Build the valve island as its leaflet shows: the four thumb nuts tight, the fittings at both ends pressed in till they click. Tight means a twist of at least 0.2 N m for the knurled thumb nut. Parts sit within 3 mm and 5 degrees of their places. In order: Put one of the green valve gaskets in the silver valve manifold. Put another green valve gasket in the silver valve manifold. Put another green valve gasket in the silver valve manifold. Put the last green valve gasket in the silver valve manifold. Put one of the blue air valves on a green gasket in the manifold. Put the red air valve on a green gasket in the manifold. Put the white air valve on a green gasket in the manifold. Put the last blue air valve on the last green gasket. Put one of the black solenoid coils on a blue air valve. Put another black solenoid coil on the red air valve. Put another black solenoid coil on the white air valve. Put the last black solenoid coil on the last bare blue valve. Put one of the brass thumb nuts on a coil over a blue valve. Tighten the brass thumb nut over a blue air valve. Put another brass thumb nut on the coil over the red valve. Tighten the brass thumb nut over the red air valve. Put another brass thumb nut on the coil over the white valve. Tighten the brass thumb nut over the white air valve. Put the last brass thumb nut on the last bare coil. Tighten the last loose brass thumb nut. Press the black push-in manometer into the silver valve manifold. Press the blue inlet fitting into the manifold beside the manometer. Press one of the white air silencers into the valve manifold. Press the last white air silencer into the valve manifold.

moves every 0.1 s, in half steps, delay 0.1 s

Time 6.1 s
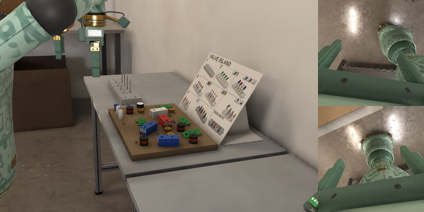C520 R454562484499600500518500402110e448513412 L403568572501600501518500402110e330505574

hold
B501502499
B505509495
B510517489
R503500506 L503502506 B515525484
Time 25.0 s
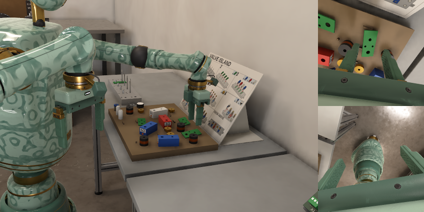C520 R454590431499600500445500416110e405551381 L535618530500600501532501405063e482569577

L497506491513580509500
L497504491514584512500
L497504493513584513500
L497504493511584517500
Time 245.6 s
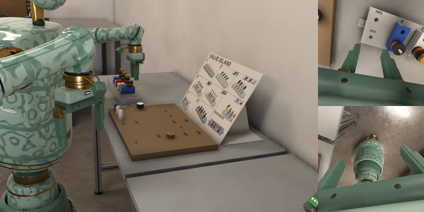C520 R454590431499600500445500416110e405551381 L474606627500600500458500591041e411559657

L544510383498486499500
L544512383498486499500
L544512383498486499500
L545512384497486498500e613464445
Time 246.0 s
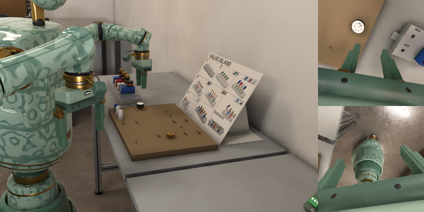C520 R454590431499600500445500416110e405551381 L484609601500600501449500586041e436551651

L545512384497486498500
L546510384498488499500
L544510383498488499500
L544512383498486499500
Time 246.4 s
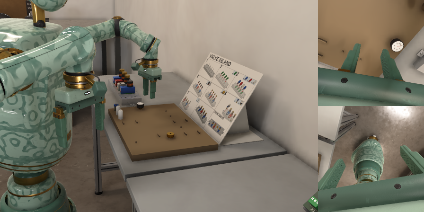C520 R454590431499600500445500416110e405551381 L492611579500600500442500581041e454546639

L545512381497486498500
L547512382498486496500
L545512384499486497500
L544510383498486499500e550498384
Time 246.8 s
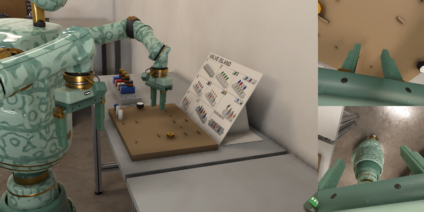C520 R454590431499600500445500416110e405551381 L503615550500600500432500574041e475544611

L541510391498486499500
L538510406499488497500
L529508431498492496500
L519502457498496496500
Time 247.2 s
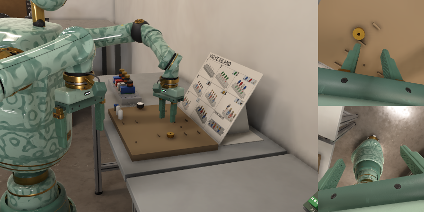C520 R454590431499600500445500416110e405551381 L512617528499600500426499567041e481546590

L508500481
L503498495
hold
hold
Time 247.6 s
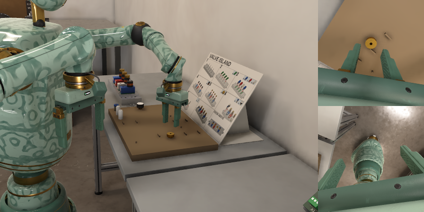C520 R454590431499600500445500416110e405551381 L513617524500600499425501566041e482546587

hold
hold
L499512502
L499526502
L499538502
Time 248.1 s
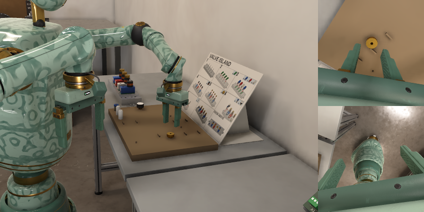C520 R454590431499600500445500416110e405551381 L513619524501600499425501566041e482548587

L499544502
L499538502
L498524499
L498510499
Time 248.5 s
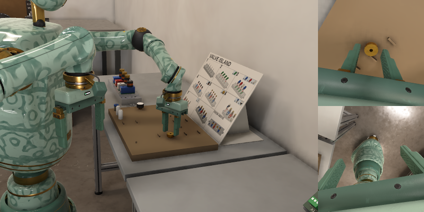C520 R454590431499600500445500416110e405551381 L513628524501600499425501566041e482553587

hold
hold
L499498502500498500460
hold
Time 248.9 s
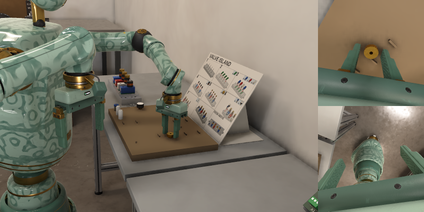C520 R454590431499600500445500416110e405551381 L513629524501600499425501566032e482553587

hold
L500500500
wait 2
L500482500
L499464502
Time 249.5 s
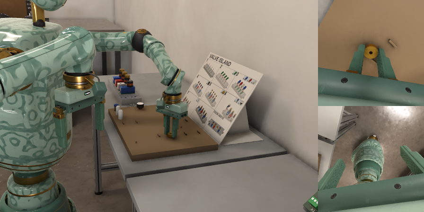C520 R454590431499600500445500416110e405551381 L513628524501600499425501566025e482553587

L494442513500490500500
L487430530500474500500e488440528
L475446563499442502500
L464470591499414502500
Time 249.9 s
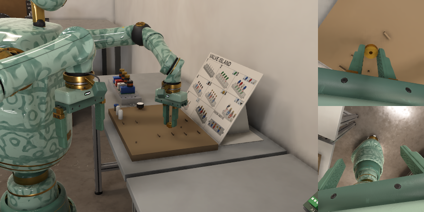C520 R454590431499600501445500416110e405551381 L512616529502600499416502554025e479542595

L457482608501400503500
L457486613501396503500
L457486613501396503500
L455486612501398503500
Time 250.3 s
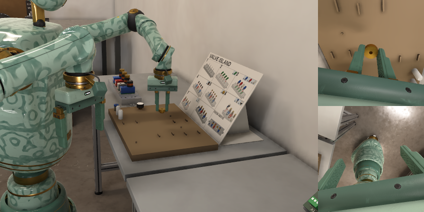C520 R454590431499600501445500416110e405551381 L503612552502600498402501482025e469532616

L455486612501398503500e430496595
L455488612501396503500e425530604
L457488613501396503500e415542600
L457488613501398503500e407550590
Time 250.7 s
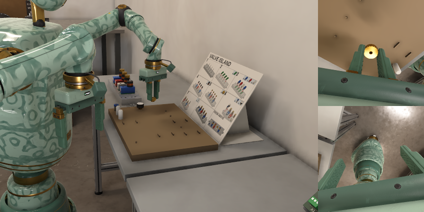C520 R454590431499600501445500416110e405551381 L493609576501600498443499418025e451536638

L455488612502398504500e402558579
L457488613503396502500e395556568
L457488613502396501500e394558552
L457488613502398501500e394564540
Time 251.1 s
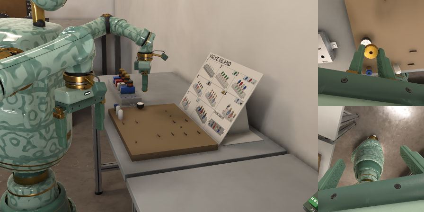C520 R454590431499600501445500416110e405551381 L484607601501600499517498401025e428549653

L455490616501400503500e399568527
L453490618502400504500
L454492613502398504500
L457494608502398504500
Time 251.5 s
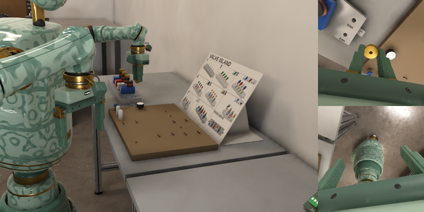C520 R454590431499600501445500416110e405551381 L475605623501600498574498433025e411561657

L460498601502404501500
L465502589502414501500
L474510564502438501500
L485518538502462501500e479492498
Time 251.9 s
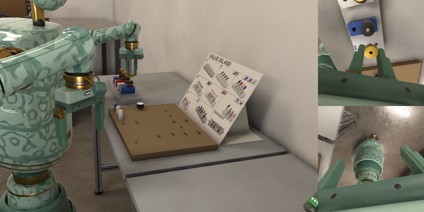C520 R454590431499600500445500416110e405551381 L466604646501600498600499504025e395568656

L493514517502482501500
L498504503502494501500
L500498500
hold
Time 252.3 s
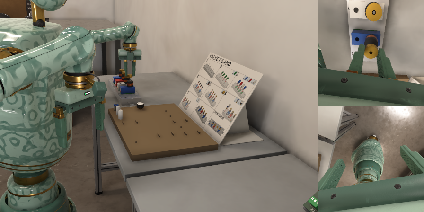C520 R454590431499600500445500416110e405551381 L464607649500600499599500516025e394567656

hold
L499502502
L499506502
L499510502
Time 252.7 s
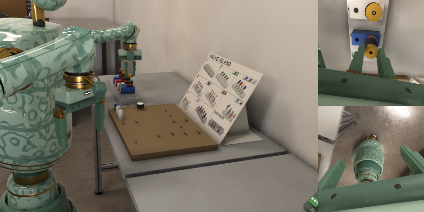C520 R454590431499600500445500416110e405551381 L464607650500600499599500516025e394567656

L500510500
L500510500
L500510500
L499508502
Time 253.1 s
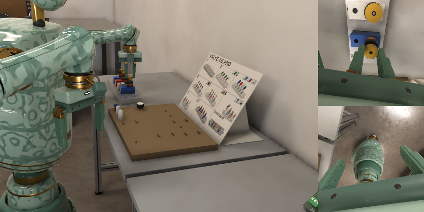C520 R454590431499600500445500416110e405551381 L464610650500600499599500516025e394567656

L500504500
hold
L498502499
hold
L498502499500508500500
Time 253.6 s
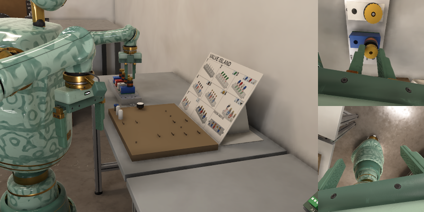C520 R454590431499600500445500416110e405551381 L465611650500600499599500516024e393567656

L498500499501550498500e497512498
L498500499500592500500
L498500499500608500500e504516498
L498500499500610500500
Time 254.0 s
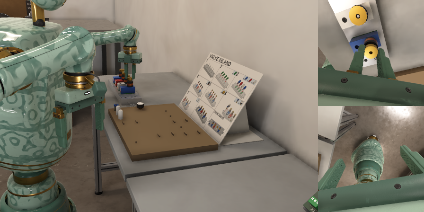C520 R454590431499600500445500416110e405551381 L465611650501600500591499459024e394570656

L498500499500610500500e507518497
L498500499500610500500e505524496
L498500499500612500500
L498500499500612500500e507516497
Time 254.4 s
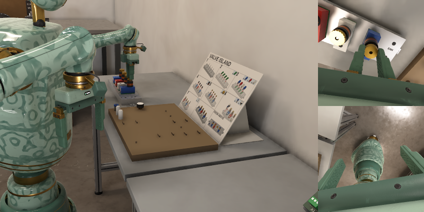C520 R454590431499600500445500416110e405551381 L465611650501600500530499405024e394574655

L498500499502610501500
L499500497500610500500e500500500
L498500499500612500500
L498500499500610500500
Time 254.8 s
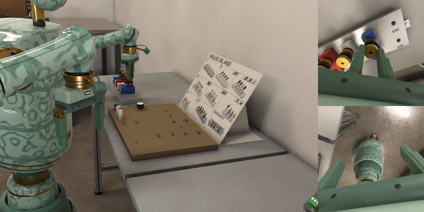C520 R454590431499600500445500416110e405551381 L465611650501600499457500410024e395575655

L498500499500610500500e500498500
L498500499500610500500
L498500499500612500500
L498500496500612500500e500500500
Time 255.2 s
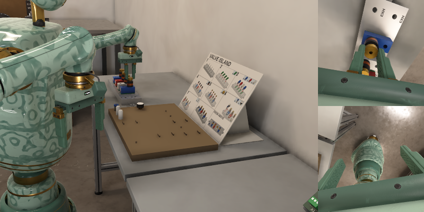C520 R454590431499600500445500416110e405551381 L465611649501600499401501483024e395576655

L497500498500610500500
L497500498500610500500e497498501
L497500498500610500500
L497500498500610500500
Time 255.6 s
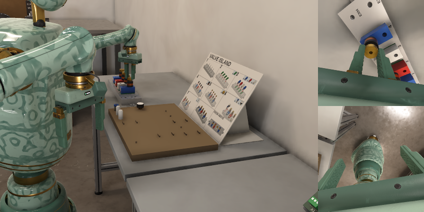C520 R454590431499600500445500416110e405551381 L464611649501600499422501562024e395575655

L497500498500610500500e500496500
L497500498500612500500
L497500498500612500500
L497500498499610502500e502494501
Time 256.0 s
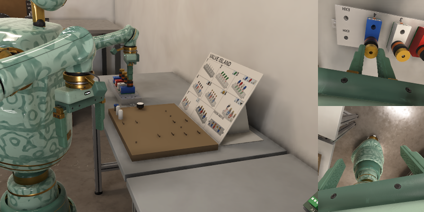C520 R454590431499600500445500416110e405551381 L464611650501600500495500600024e395576655

L498500499499610502500
L498500499500604500500
L498500499500576500500e505516496
L498500499499546502512
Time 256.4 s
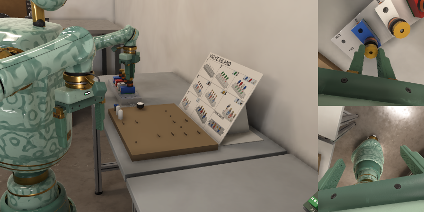C520 R454590431499600500445500416110e405551381 L464611650501600500559500581024e395576655

L498500499500522500500
L498498499
hold
L500500500500488500500
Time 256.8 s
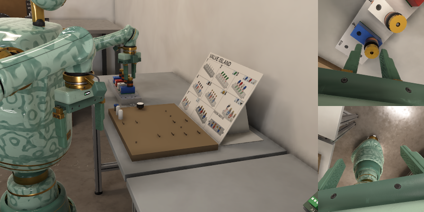C520 R454590431499600500445500416110e405551381 L464611649501600499570500571036e395578654

L500502500500446500500e501488503
L500502500500402500500
L500502500500386500500e495480504
L498500499500384500500
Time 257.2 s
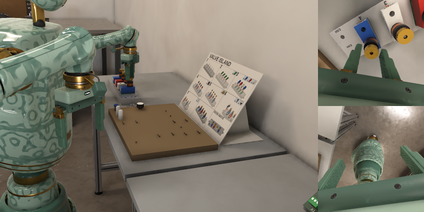C520 R454590431499600500445500416110e405551381 L464611649500600500527500596036e395575655

L498500499500384500500e496484502
L501500498500384500500
L501498498500384500500
L500498500500382500500e496486502
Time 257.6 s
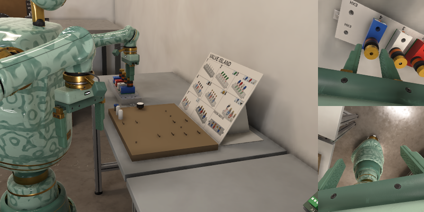C520 R454590431499600500445500416110e405551381 L464611649500600499434501575036e394569656

L500500500500382500500
L499500502500384500500
L500498500500384500500e499484502
L500498500500386500500
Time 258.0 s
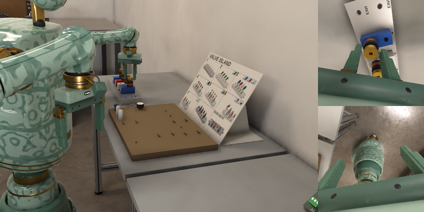C520 R454590431499600500445500416110e405551381 L465611649501600499400501494036e393566656

L498500499500384500500e497490501
L498500499500382500500
L500498500500384500500e500488500
L500498500500384500500
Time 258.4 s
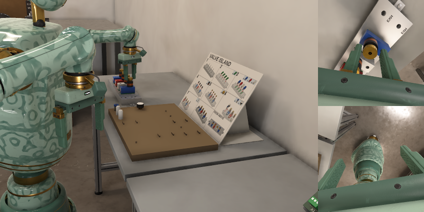C520 R454590431499600500445500416110e405551381 L464611649501600500441500419036e393563656

L500500500500384500500e497488501
L499500502499384502500
L499498502500384500500e497490501
L498500499500384500500
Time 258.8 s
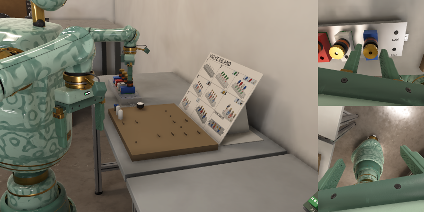C520 R454590431499600500445500416110e405551381 L465611650500600500516500401036e393561656

L498500499500384500500e500488500
L500498500500384500500
L500498500500384500500e497494501
L500500500498390499500
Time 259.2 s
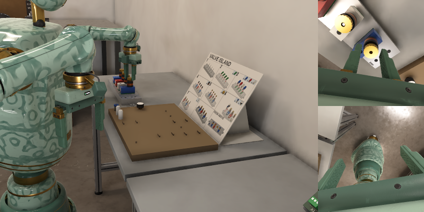C520 R454590431499600500445500416110e405551381 L464611649500600500592500460036e393558656

L500500500500420500500
L497500501500454500464
L500498500500480500500
hold
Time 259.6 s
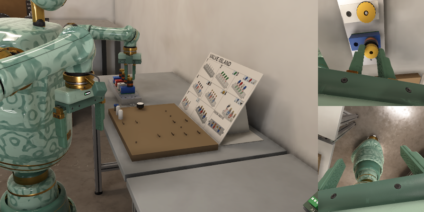C520 R454590431499600500445500416110e405551381 L465611650500600500600500501024e393556656

hold
hold
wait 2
L499498502501508498500
L499498502501548498500
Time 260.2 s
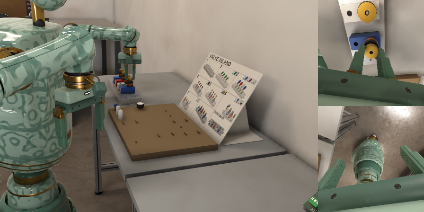C520 R454590431499600500445500416110e405551381 L465611650501600500600499498024e392557656

L499498502500592500500e497512501
L499498502500610500500
L499498502501614498500e503514499
L500498500500614500500
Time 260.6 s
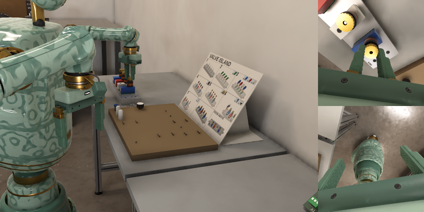C520 R454590431499600500445500416110e405551381 L464611650501600500578500437024e392558656

L500496500500614500500e497514501
L500498500500612500500
L500498500500612500500e502516501
L500498500500614500500
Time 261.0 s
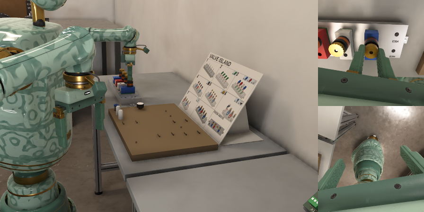C520 R454590431499600500445500416110e405551381 L464611650501600500492500400024e392562656

L501496498500616500500
Re498500499 L501496498500614500500e501512498
L501498498500612500500
L501498498500614500500e501514498
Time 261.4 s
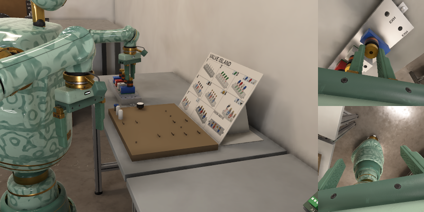C520 R454590431499600500445500416110e405551381 L464611650501600500418500442024e393564656

L499498497500614500500
L499498497500614500500e504516498
L499496497500614500500
L499496497500614500500e501516498
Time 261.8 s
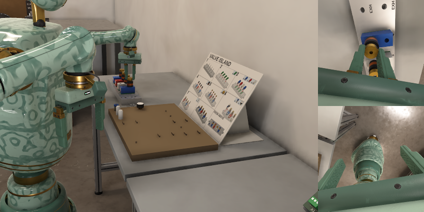C520 R454590431499600500445500416110e405551381 L465612650501600500401501515024e393567656

L498498496500614500500
L498498496500614500500e504516498
L497498498500614500500
L497498498500612500500e502520497
